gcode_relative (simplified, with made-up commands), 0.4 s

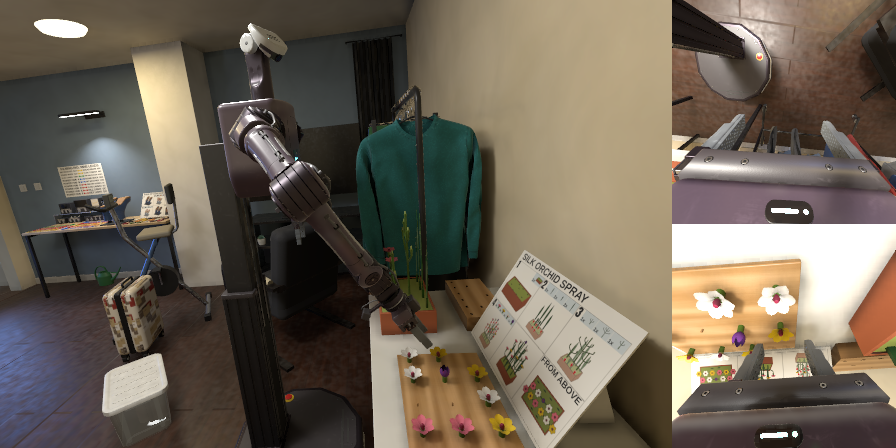R 464 -276 87, 57 -2 -82, 3 100 0, 58. L 47 364 210, 0 0 -100, 0 100 0, 110. Base. Camera 310 -1070 614, -7 97 -24, 99 4 -10

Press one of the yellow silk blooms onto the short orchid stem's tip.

T1 G91 G1 X12.3 Y-3.5 Z-19.0 A0.2 B-0.4 C-1.2 S57.6
T2 G91 G1 X0.3 Y-0.1 Z0.0
